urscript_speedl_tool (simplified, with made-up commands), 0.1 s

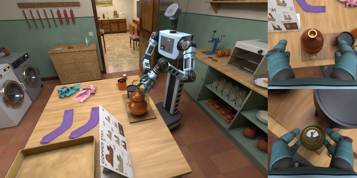R 64 790 1111, -30 88 -37, -80 -1 60, 62, tips 19 -39 131, 19 39 131, -19 38 131, -19 -38 131. L 74 554 859, -60 80 -7, -14 -1 99, 112, tips 19 74 127, 19 -73 127, -19 -73 127, -19 73 127. Base. Camera 867, -1 57 82, 100 2 0

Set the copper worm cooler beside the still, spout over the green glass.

right: speedl(in_tool([0.000, 0.000, 0.000, 0.00, 0.00, 0.00]), a=5)
right: rq_move(104)
right: set_thumb([0.000, 0.000, 0.000])
right: set_index([0.000, 0.000, 0.000])
right: set_middle([0.000, 0.000, 0.000])
right: set_ring([0.000, 0.015, 0.002])
left: speedl(in_tool([0.000, 0.000, 0.000, 0.00, 0.00, 0.00]), a=5)
left: rq_move(1)
left: set_thumb([0.000, 0.000, 0.000])
left: set_index([0.000, 0.000, 0.000])
left: set_middle([0.000, 0.000, 0.000])
left: set_ring([0.000, 0.000, 0.000])
set_base([0.000, 0.000, 0.00])
